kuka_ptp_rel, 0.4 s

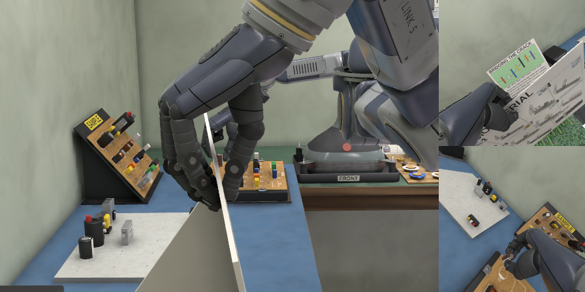R joints 77 92 -97 91 106 -44 -23, 515 -344 127, 5 3 -100, 87 48 5, 9, tips 15 35 124, 24 60 125, 6 59 125, -10 42 56, -22 42 51. L joints 104 102 -39 34 85 -110 -46, 170 715 377, -3 -10 -99, -97 -24 6, 0, tips 15 -39 123, 21 -52 125, 3 -50 124, -12 -49 122, -28 -50 109. Torso joints 535. Base. Camera 7 1209 531, 30 -93 -22, -95 -30 -3

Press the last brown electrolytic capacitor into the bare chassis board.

R: PTP_REL {A1 4.67, A2 -5.40, A3 3.51, A4 -13.74, A5 7.61, A6 -9.07, A7 -21.11}
R: GRIP(0.0)
L: PTP_REL {A1 -0.26, A2 0.54, A3 -0.02, A4 -0.70, A5 -0.01, A6 -0.14, A7 -0.14}
L: SET_thumb({thumb_x 1.0, thumb_y 0.0, thumb_z 0.0})
L: SET_middle({middle_x 0.0, middle_y 1.1, middle_z 0.4})
L: SET_ring({ring_x -0.2, ring_y -1.9, ring_z 1.3})
SET_torso({t1 -3.0})
